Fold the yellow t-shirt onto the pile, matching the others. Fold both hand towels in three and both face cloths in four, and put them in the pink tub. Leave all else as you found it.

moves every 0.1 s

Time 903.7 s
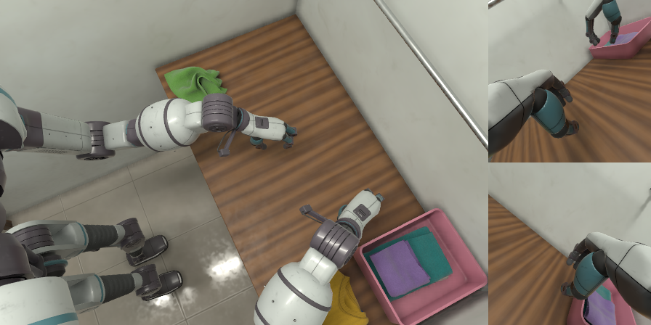C571 R575741302518598514577478560046t521525653i530591654m506591655e481724189 L522749356522598502403522494050t522477653i530407654m506407654e382749358

R462502511500496501500 L510503495500504502500
R462503509499496501500 L509503496499504502500
R464502508499496501500 L509501497499504502500
R465504507500496501500 L508503497499504502500
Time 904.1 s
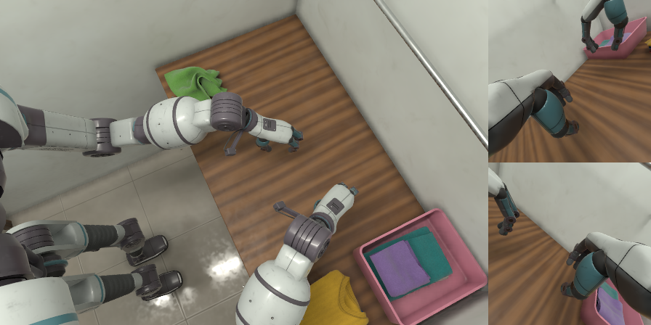C571 R559742306517598514574479564046t521525653i530591654m506591655e475727186 L526750354519598500402519500050t522477653i530407654m506407654e386747360

R468503506500497501500e491504493 L508502497500503502500
R479502504
hold
R500500500
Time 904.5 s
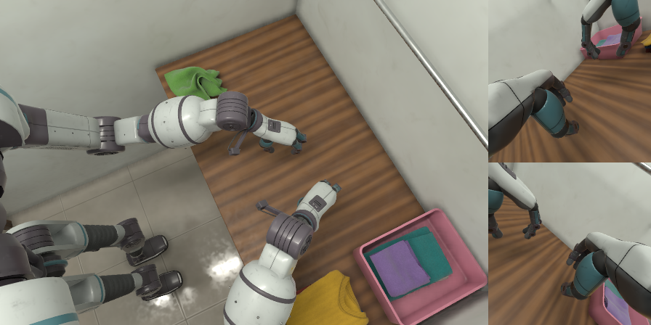C571 R549743307516598514572479566046t521525653i530591654m506591655e472729185 L528750353517599500401517502050t522477653i530407654m506407654e389746361

hold
B500500501
B499501507
B497502519
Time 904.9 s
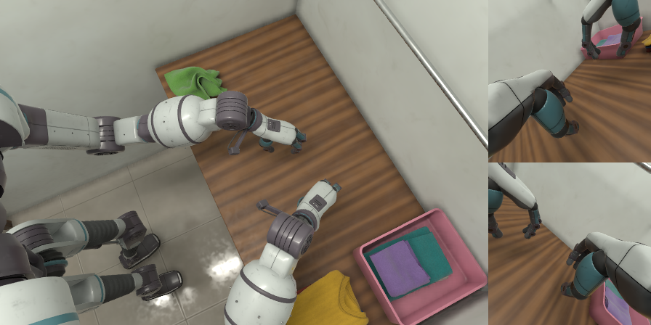C571 R549743308515598514572479566046t521525653i530591654m506591655e473728185 L527750354517599500401517502050t522477653i530407654m506407654e388746361

L500500500 B495504533
B493505546
B492506557
B491507565
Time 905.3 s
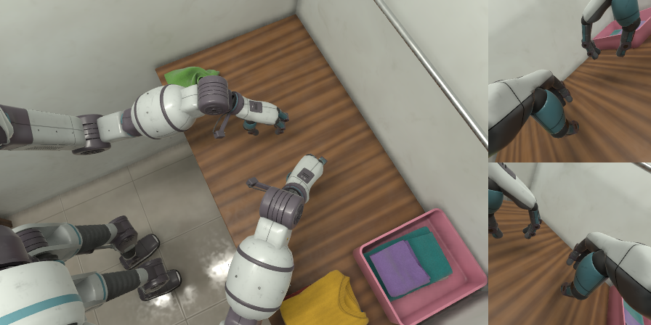C571 R542743326514598516565479573046t521525653i530591654m506591655e480728198 L515750369517599502402517492050t522477653i530407654m506407654e374746362

B490508572
B489508576
B488508577
B489508575
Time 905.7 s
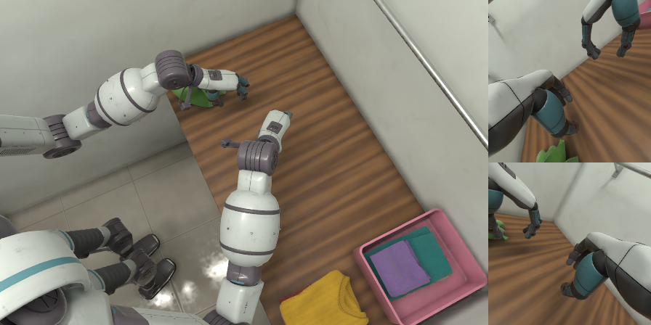C571 R518743365510598518545479587046t521525653i530591654m506591655e487728223 L482750400516599505407517468050t522477653i530407654m506407654e349746359

B490508571
B491507565
B492506556
B494505544
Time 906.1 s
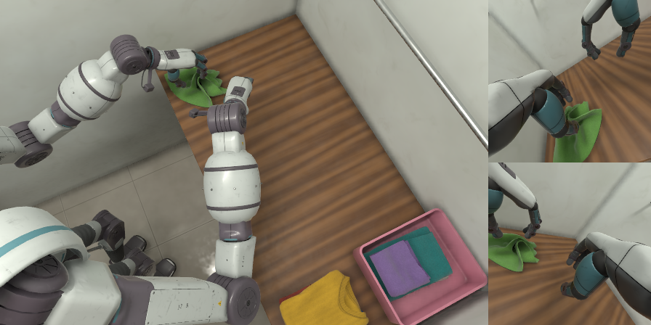C571 R492743390506598520528479594046t521525653i530591654m506591655e490728245 L450750418515598508415517451050t522477653i530407654m506407654e327746353

B495504531
B497502518
hold
hold
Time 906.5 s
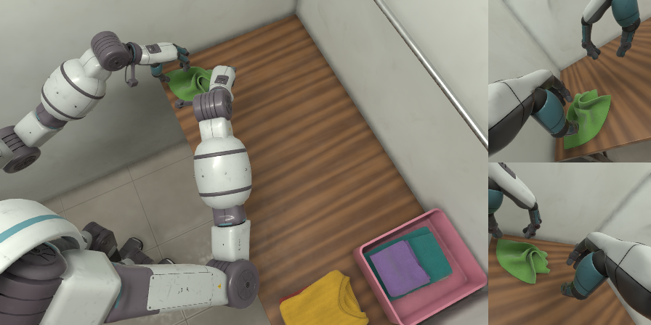C571 R482742397505598520522479595046t521525653i530591654m506591655e489728253 L438750422515598509418517446050t522477653i530407654m506407654e320746349

R501501500
hold
hold
R489502505499498500500 L498504504499501501500
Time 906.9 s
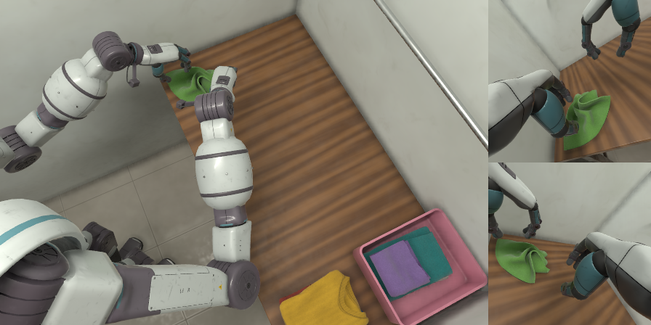C571 R483743397505598520522479595046t521525653i530591654m506591655e489728252 L439750422514599509418517446050t522477653i530407654m506407654e321746350

R479506511497495500500 L497508509499501502500
R474509514496494500500 L496511512499501502500
R474510514497494500500 L496512512498501502500
R475510514497494500500 L496512511498502503500
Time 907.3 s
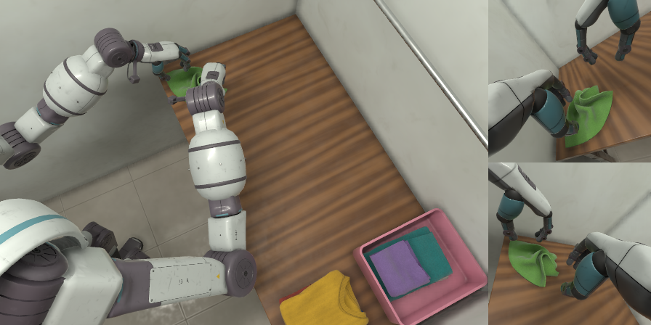C571 R473746402503599516515483598046t521525653i530591654m506591655e487730260 L438754427511599507416514447050t522477653i530407654m506407654e320745353

R476512513496493501500 L496512510498502503500
R477515513496493501500 L496513510498502503500
R478517513496493500500 L497515510498502503500
R479518513496492500500 L497515509498502503500
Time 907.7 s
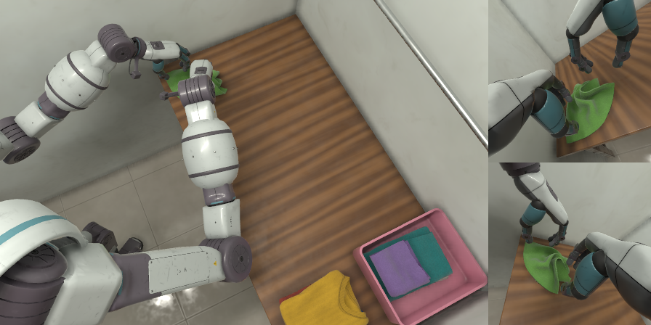C571 R463752407502599511505489599046t521525653i530591654m506591655e484731268 L436760431507600504414508449050t522477653i530407654m506407654e320743356

R482519512496492501500 L497515508499501503500
R485520511496493501500 L497515507499501503500
R488520510497493500500 L498516507498502503500
R491520511497494500500 L498515506
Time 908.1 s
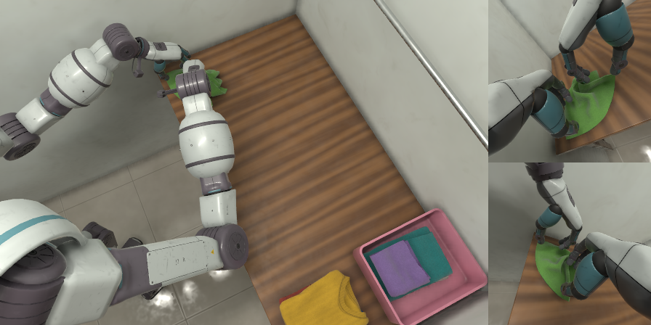C571 R456761412500600505494495600046t521525653i530591654m506591655e482731275 L435767434503600501413503451050t522477653i530407654m506407654e321742359

R494521510498495501500 L498515505
R496522508499497501500 L498516503
R497522506 L498515502
R498522505 L499514502
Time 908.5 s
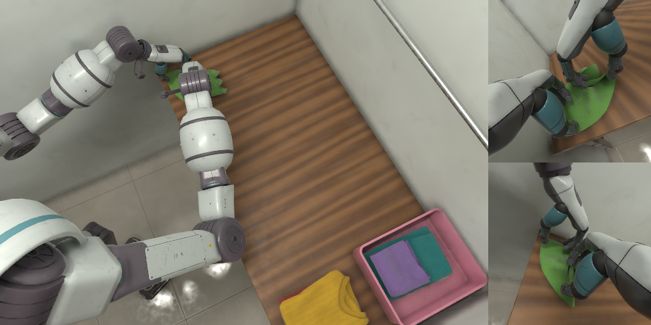C571 R454770416499600502489498599046t521525653i530591654m506591655e480731278 L434773435502600501413502451050t522477653i530407654m506407654e320742358

R498523503 L499513502
R499515502 L500508501
hold
hold
